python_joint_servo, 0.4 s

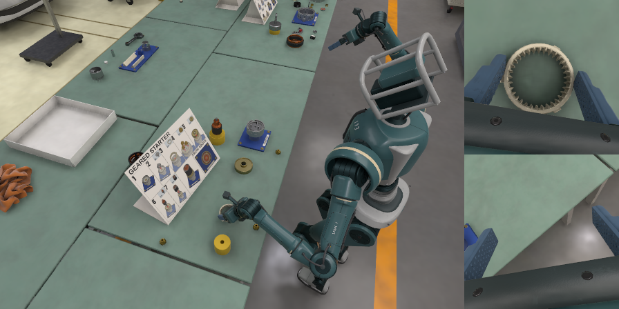R joints 80 73 -30 119 -102 108 43, 421 -384 424, 66 -10 -74, -16 -99 -1, 110. L joints -26 45 25 114 -125 62 -6, 397 446 28, 59 -8 -80, -13 -99 1, 79. Torso joints 387. Base. Camera -52 955 1171, 42 -50 -75, -77 -64 0
right.servo_j([1.397, 1.278, -0.519, 2.072, -1.782, 1.887, 0.750])
right.gripper.move(0.110)
left.servo_j([-0.452, 0.792, 0.432, 1.998, -2.184, 1.076, -0.110])
left.gripper.move(0.079)
torso.move(0.387)
base.move(0.000, 0.000, 0.000)

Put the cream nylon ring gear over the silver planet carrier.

left.servo_j([-0.363, 0.862, 0.389, 2.109, -2.204, 1.199, 0.043])
left.gripper.move(0.069)
